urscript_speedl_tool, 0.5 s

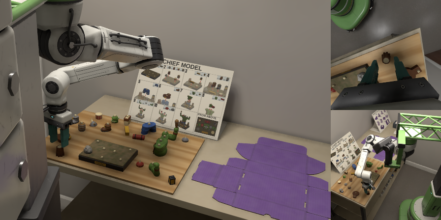R -337 741 1235, 0 100 0, -85 0 53, 45. Base. Camera 1651, 3 43 90, 100 -7 0

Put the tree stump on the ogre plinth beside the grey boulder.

speedl(in_tool([-0.002, 0.001, 0.063, -0.02, -0.01, 0.02]), a=5)
rq_move(153)
set_base([0.000, 0.000, 0.000])
